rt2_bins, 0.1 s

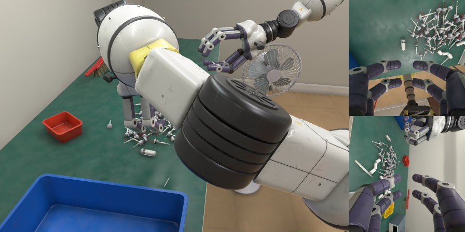R 764 33 248, 61 71 -34, 27 22 94, 35, tips 30 -30 234, 29 30 235, -29 30 235, -29 -30 234. L 727 397 155, -19 -22 -96, 35 -93 14, 31, tips 30 28 210, 29 -28 211, -29 -27 210, -29 28 210. Camera 249 948 663, 50 -67 -56, -80 -60 0

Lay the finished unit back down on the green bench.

1 128 128 128 128 128 128 211 128 128 128 128 128 128 128 128 128 128 128 128 128 128 128 128 128 128 215 128 128 128 128 128 128 128 128 128 128 128 128
